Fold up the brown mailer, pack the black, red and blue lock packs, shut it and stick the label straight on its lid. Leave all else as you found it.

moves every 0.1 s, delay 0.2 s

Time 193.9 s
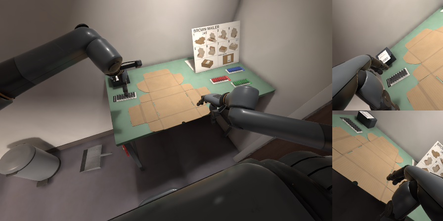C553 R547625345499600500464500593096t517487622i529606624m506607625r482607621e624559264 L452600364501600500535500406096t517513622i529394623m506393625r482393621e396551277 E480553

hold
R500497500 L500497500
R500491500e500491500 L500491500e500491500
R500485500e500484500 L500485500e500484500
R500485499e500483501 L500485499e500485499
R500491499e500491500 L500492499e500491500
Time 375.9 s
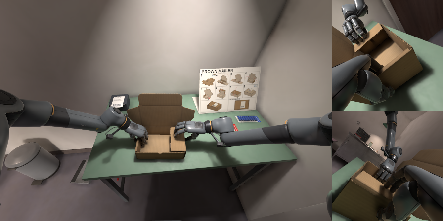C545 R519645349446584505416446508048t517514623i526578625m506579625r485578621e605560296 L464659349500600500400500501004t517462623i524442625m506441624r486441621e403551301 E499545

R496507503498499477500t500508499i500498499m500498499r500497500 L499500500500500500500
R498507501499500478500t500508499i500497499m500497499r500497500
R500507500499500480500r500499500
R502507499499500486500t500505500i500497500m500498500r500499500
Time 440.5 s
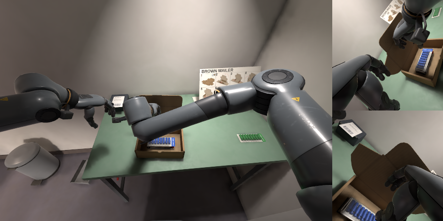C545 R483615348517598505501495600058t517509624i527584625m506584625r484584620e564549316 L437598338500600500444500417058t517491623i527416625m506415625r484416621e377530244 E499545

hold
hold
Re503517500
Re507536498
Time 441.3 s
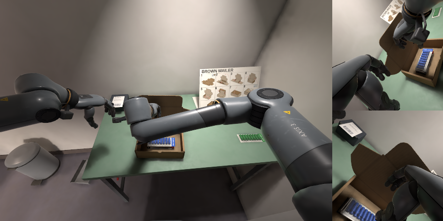C545 R483615348517598504501495600058t517509624i527584625m506584625r484584620e566561315 L437598338500600500444500417058t517491623i527416625m506415625r484416621e377530243 E499545

Re495541487
Re493540485
R501501500e492532487
Re495517493
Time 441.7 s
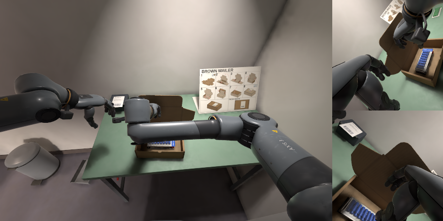C545 R483615348517598504501495600058t517509624i527584625m506584625r484584620e565579311 L437598338500600500444500417058t517491623i527416625m506415625r484416621e377530244 E499545

hold
hold
hold
hold
hold
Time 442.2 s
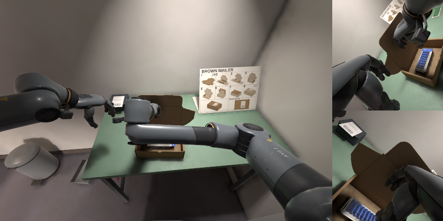C545 R483615348517598505501495600058t517509624i527584625m506584625r484584620e563587307 L437598338500600500444500417058t517491623i527416625m506415625r484416621e377530243 E499545

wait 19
Le500500500
Le500500500
Le500500500
Le495517499
Le491532499
Le488549499
Le487554499
Le487554499
Le487555499
Le487555499
Le487555499
hold
hold
R518495497500500509500t500503500i500497500m500496500r500496501 L513489510501495500500t500496500i500503500m500504500r500503500
R536491495500499518500t500509500i499492500m500491500r501491500 L525477519502491499500t500495500i500502500m500501500
R545489495500499521500t500503500i500496500m500495500r500495500 L533473522503489499500t501486499i499507499m500504499r500503500
R545489494500499521500t501508499i500496499m500498499r500495500 L534474522503489500500t500498500i500502500m500501500
R542489494500499521500t500501500i500497500m500497500r500498500e558507457 L533476521503489500500t500502500m500502500
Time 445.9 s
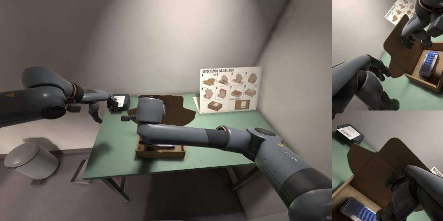C545 R490613347504600505501495600051t517512624i527581625m506580625r484580621e576591303 L443593342501600501450502414054t517488623i527418625m506418625r484418621e379527249 E499545

R539490494500500521500t500504500i500495500m500495500r500496500e555503451 L532480519503489499500
R539490494500500521500t500503500i500495500m500495500 L535486516503490498500
R541490494500499521500t500504500i500497500m500499500 L540490513503490499500e524482533
R543491494500499521500t501515498i499492499m500496499r500499500 L544494510502491499500e528482534
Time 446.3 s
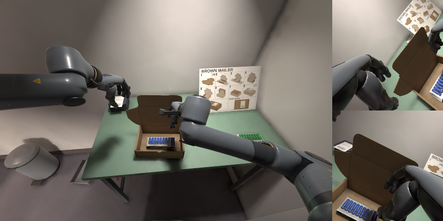C545 R507608345471596504501496600042t517517624i526575625m506575625r485575621e600594284 L457583351501600505465505406049t517486623i527420625m506419625r484419621e384519263 E499545

R542491495500499521500t500501500i500499500m500499500 L546498508502492499500e531485534
R538491504500499520500i500501500 L544500508503491500500
R532493517500500518500 L543500508503491499500
R520496534500500511500i500502500 L543501508502492499500
